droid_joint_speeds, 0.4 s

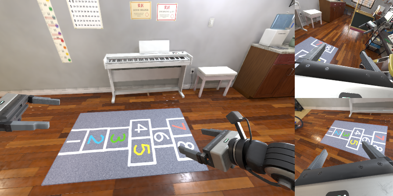R joints 41 53 -57 133 -135 49 22, 407 -58 223, 50 65 -57, 79 -62 0, 110. L joints -28 47 57 107 124 -88 122, 317 401 311, 53 -78 -34, -82 -57 4, 110. Torso joints 429. Base. Head 16 35. Camera 123 25 570, 79 23 -57, 28 -96 0

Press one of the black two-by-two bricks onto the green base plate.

[-0.02, 0.00, 0.01, 0.01, -0.04, 0.01, 0.03, 0.00, 0.00, 0.00, 0.00, 0.01, 0.00, 0.01, 0.01, 0.00, 0.000, 0.098, -0.007, -0.399, 0.00, 0.00]
